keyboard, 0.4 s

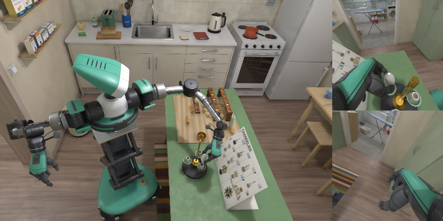R -471 899 518, 25 97 1, 2 1 -100, 42, tips 15 8 124, 15 86 125, 6 44 75, -10 40 66, -21 39 59. L 271 1094 771, -52 86 -5, -17 -5 98, 17, tips 15 -24 124, 15 -68 125, 7 -45 63, -11 -43 56, -22 -42 51. Base. Camera 1278, 3 68 73, 100 -4 0

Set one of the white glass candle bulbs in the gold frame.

L> f17 x15
